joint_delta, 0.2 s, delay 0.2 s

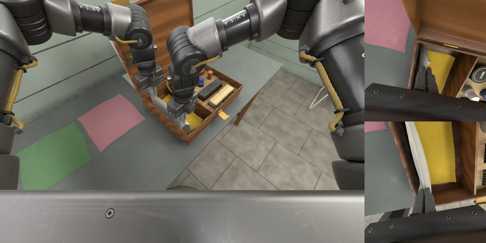R joints 109 -2 -112 106 -62 12 152, 438 -1 121, 0 1 -100, 71 -70 0, 2. L joints 108 12 -121 88 -64 19 -149, 570 132 121, 0 0 -100, 71 -70 0, 2. Torso joints 702. Base. Head 0 57. Camera 120 0 585, 54 0 -84, 0 -100 0

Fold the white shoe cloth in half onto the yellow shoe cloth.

R487515483488505490471499 L481472491451507506484499 B500500500
